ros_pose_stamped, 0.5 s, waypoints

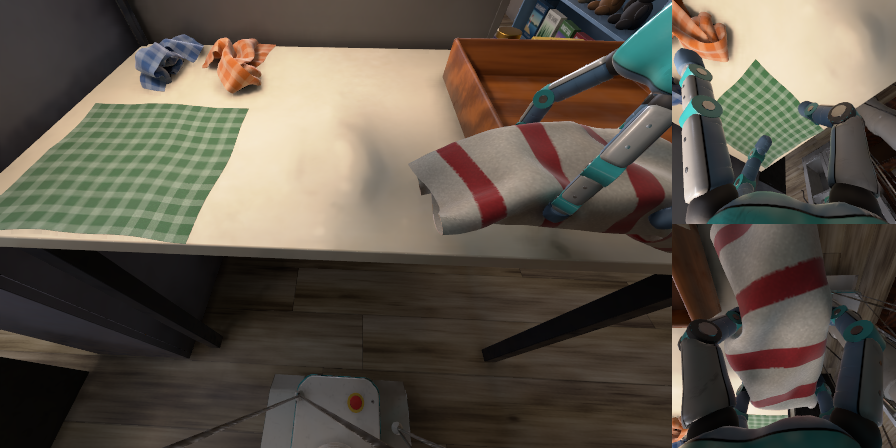R 319 -196 133, 0 0 -100, -69 72 0, 94, tips 0 -54 123, 54 0 123, 0 53 123, -55 0 123. L 536 178 221, 0 -1 -100, 1 -100 1, 45, tips 0 29 123, 92 0 112, 0 -29 123, -96 0 109. Base. Head 3 54. Camera 149 4 288, 58 3 -81, 5 -100 0
right_pose: {position: {x: 0.3190, y: -0.1956, z: 0.1334}, orientation: {x: 0.373, y: -0.928, z: -0.001, w: 0.000}}
right_gripper: {position: 0.0942}
right_thumb: {thumb_x: 0.0000, thumb_y: -0.0542, thumb_z: 0.1229}
right_index: {index_x: 0.0541, index_y: 0.0000, index_z: 0.1229}
right_middle: {middle_x: 0.0000, middle_y: 0.0535, middle_z: 0.1229}
right_ring: {ring_x: -0.0546, ring_y: 0.0000, ring_z: 0.1228}
left_pose: {position: {x: 0.5357, y: 0.1777, z: 0.2207}, orientation: {x: 1.000, y: 0.006, z: -0.001, w: 0.003}}
left_gripper: {position: 0.0449}
left_thumb: {thumb_x: 0.0000, thumb_y: 0.0291, thumb_z: 0.1231}
left_index: {index_x: 0.0920, index_y: 0.0000, index_z: 0.1122}
left_middle: {middle_x: 0.0000, middle_y: -0.0293, middle_z: 0.1230}
left_ring: {ring_x: -0.0959, ring_y: 0.0000, ring_z: 0.1086}
base: {forward: 0.0000, left: 0.0000, turn_left: 0.000}
head: {pan: 0.051, tilt: 0.951}

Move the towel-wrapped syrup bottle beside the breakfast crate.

right_pose: {position: {x: 0.3021, y: -0.2568, z: 0.1324}, orientation: {x: 0.378, y: -0.926, z: 0.003, w: 0.002}}
right_gripper: {position: 0.0792}
right_thumb: {thumb_x: 0.0000, thumb_y: -0.0355, thumb_z: 0.1217}
right_index: {index_x: 0.0250, index_y: 0.0000, index_z: 0.1194}
right_middle: {middle_x: 0.0000, middle_y: 0.0276, middle_z: 0.1201}
right_ring: {ring_x: -0.0278, ring_y: 0.0000, ring_z: 0.1200}
left_pose: {position: {x: 0.5355, y: 0.1778, z: 0.2208}, orientation: {x: 1.000, y: 0.006, z: -0.001, w: 0.003}}
left_gripper: {position: 0.0447}
left_thumb: {thumb_x: 0.0000, thumb_y: 0.0296, thumb_z: 0.1229}
left_index: {index_x: 0.0959, index_y: 0.0000, index_z: 0.1083}
left_middle: {middle_x: 0.0000, middle_y: -0.0291, middle_z: 0.1231}
left_ring: {ring_x: -0.0961, ring_y: 0.0000, ring_z: 0.1085}
base: {forward: -0.0001, left: 0.0000, turn_left: 0.000}
